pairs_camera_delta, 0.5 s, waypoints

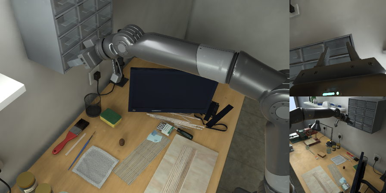R -214 -124 801, -78 10 62, -44 62 -65, 55. Camera 1000, 9 -70 -71

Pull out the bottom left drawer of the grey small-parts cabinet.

position x=+34 y=+14 z=-9 rotation rx=+0.0 ry=+0.1 rz=+0.1 grip=-5
